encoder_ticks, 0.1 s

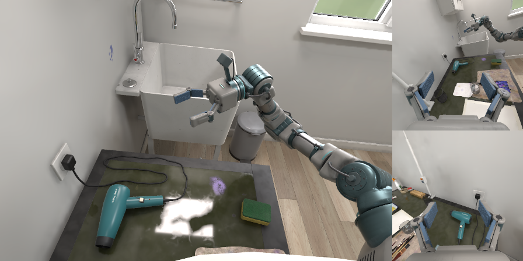R joints 36 65 19 121 -97 61 9, 521 -369 1134, 89 42 -18, 42 -91 -5, 87. L joints 66 57 -6 97 -48 80 -52, 482 281 1169, 22 -97 -14, -93 -16 -33, 96. Torso joints 213. Base. Camera 534 49 1479, -8 -71 -70, -100 3 9
2458,2790,2263,3430,940,2744,2154,87,2796,2696,1976,3154,1497,2957,1458,96,213,0,0,2048

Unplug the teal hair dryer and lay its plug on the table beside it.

2553,2799,2091,3399,824,2729,2227,83,2796,2696,1975,3153,1497,2957,1457,96,213,0,0,2048
